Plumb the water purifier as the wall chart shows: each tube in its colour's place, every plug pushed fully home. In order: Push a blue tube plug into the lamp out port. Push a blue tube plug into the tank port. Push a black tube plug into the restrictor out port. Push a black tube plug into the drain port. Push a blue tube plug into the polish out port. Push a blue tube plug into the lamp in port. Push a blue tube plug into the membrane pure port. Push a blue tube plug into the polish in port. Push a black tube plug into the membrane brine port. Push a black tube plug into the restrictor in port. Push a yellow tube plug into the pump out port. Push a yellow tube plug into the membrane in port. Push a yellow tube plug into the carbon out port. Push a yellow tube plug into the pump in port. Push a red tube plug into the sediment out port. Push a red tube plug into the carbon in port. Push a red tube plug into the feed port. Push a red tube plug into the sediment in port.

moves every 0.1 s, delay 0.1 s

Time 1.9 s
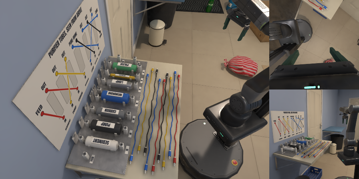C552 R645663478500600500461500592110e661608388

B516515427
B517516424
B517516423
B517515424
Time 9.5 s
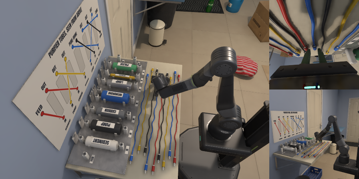C552 R547744463515571569402500521024e598639397

R501504500
hold
hold
R500499499500500500475
hold
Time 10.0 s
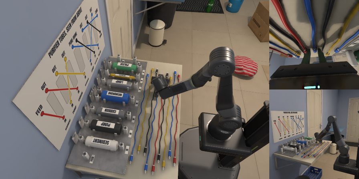C552 R547746463515571569402500521024e597640397

hold
R501500500
R502498501
R503488507499501502500
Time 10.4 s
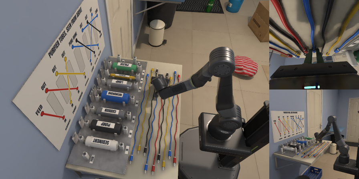C552 R547746463515571569402500521013e597640397

R504476514497502504500
R504469519494505507500
R505468521490508510500
R505468523489509511500
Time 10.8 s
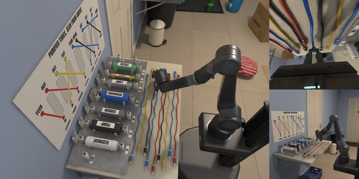C552 R548737468513575565403496525013e604637398

R504470526489509511500
R500476528489509512500
R493482528488509512500
R478487517488509511500
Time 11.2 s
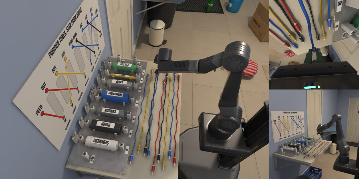C552 R549725480507587549410485540013e611635401

R464490504489509511500
R457491495489509512500
R456492491488509512500
R456493489488509512500
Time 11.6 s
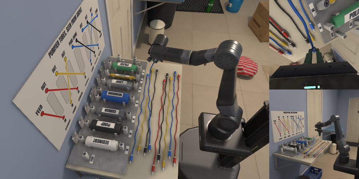C552 R536720484496595532419478555013e604638407

R456493488488509512500
R457493486488509512500
R457494486489509512500
R457495485489509513500
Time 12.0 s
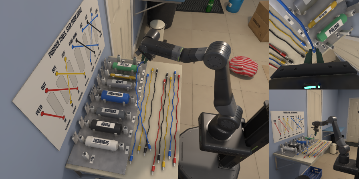C552 R516717479483597516432476570013e596643411

R457495484488509513500
R457496484488509512500
R458497484488509512500
R458498482488509513500
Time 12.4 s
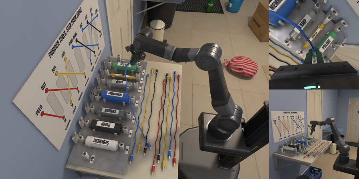C552 R496716472467594503447479582013e588648413

R458498482488509513500
R458499482488509512500
R458500482488509512500
R459502482489509512500
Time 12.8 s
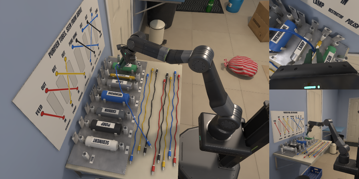C552 R477715465450586492462486592013e581653415

R460503483489509512500
R465505485490508511500
R471507487492506509500
R478508490496504505500
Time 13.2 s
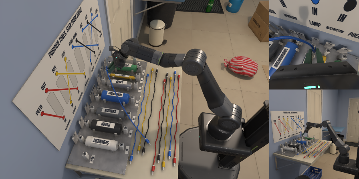C552 R459717458435575486476497597013e575658415

R485509494
R493505496
R498502498
hold
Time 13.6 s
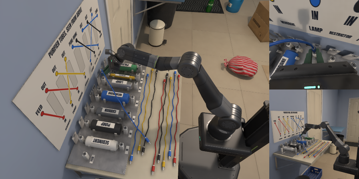C552 R452721455431571486479499598013e571661415

R501499499499500500500
hold
hold
hold
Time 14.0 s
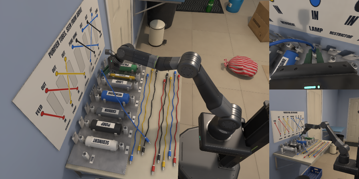C552 R452721455431571485479500598013e570661415

hold
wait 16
R501504500499500501500
R501508501499501502500
R501510501
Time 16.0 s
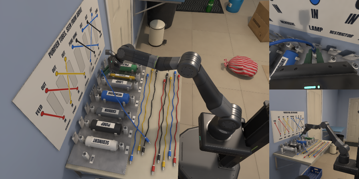C552 R452722455430570485480501598013e570662415

R500509499
R500511499
R500513499
R500516499
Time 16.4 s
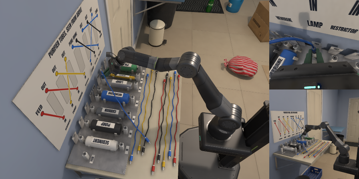C552 R451726455429569485480500598013e570662415

R499516499
R499516499
hold
hold
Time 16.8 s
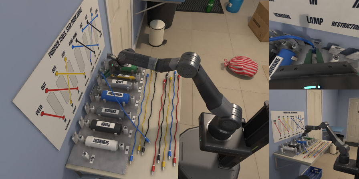C552 R451729455428568485480500598013e569663416

hold
R500506499
R501502500500500497512
R501501500
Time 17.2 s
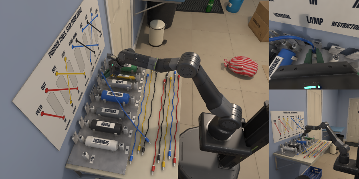C552 R451729455429568485480500598013e570663416

hold
hold
hold
R502498499500500500500
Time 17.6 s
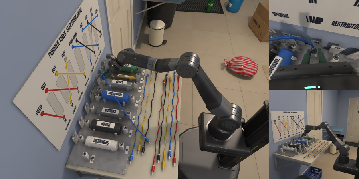C552 R451729455430570485480501598025e569663416

R504496499
R512490502
R522484504500501499500
R534481505498504495500
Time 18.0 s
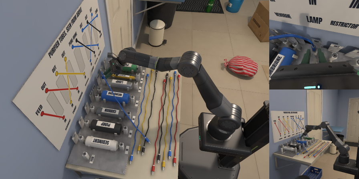C552 R455726456430570485480501598025e571661416

R542485502496508490500
R540492485496511487500
R534498465496512486500
R529502454496511486500
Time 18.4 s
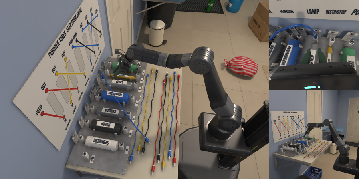C552 R471722452439579490494508599025e582651411

R527503453495511486500
R526503452495511486500
R525503452495511486500
R525503451495512486500
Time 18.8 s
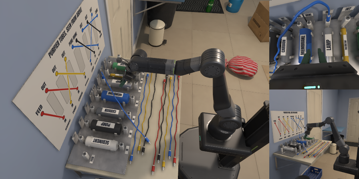C552 R483723432455589493513515598025e589644400

R525503451495511486500
R525503452495511486500
R524503452495511486500
R525503451495511486500
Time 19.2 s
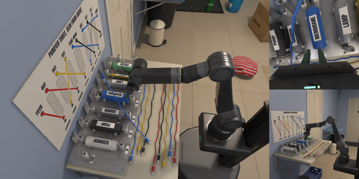C552 R493724411473596492534517592025e594641391

R525502452495511486500
R525502452495511486500
R524502451495511486500
R524502450495511486500
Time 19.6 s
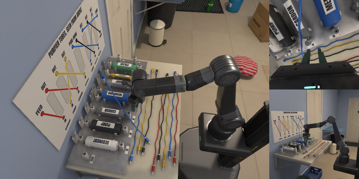C552 R504726389492599489553514584025e596639384

R525502451495511486500
R525505451494511486500
R524508452494511487500
R521512457495510488500
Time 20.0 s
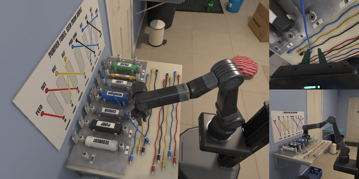C552 R514728367510598481569507572025e596640378

R518515464495509489500
R512518476496507492500
R506517488498504496500
R503511495499501498500
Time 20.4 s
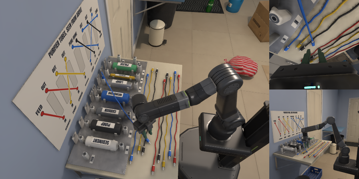C552 R521735354521594475577500563025e594641374

hold
hold
R501499501
hold
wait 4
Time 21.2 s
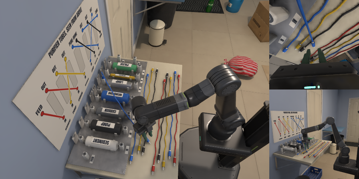C552 R521737353522594474578500563025e592642373

hold
R500507501500498501500
R499515501501497502500
R499516500501497501500
R500512500
R501509501
